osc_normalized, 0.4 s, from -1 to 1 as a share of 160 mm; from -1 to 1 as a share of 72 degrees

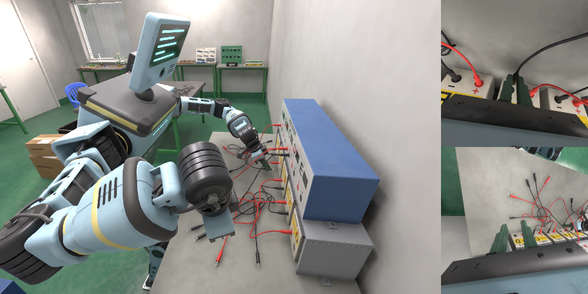R 475 -429 1066, 3 34 -94, -38 88 30, 28. L 630 108 842, 52 -1 -85, 0 100 -2, 10. Base. Camera 529 -728 1444, -13 85 -51, 99 14 -3

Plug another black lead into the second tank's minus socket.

[0.000, 0.000, 0.000, 0.000, 0.000, 0.000, 0.50, 0.051, -0.004, 0.009, -0.002, 0.009, 0.000, 1.00, 0.000, 0.000, 0.000]
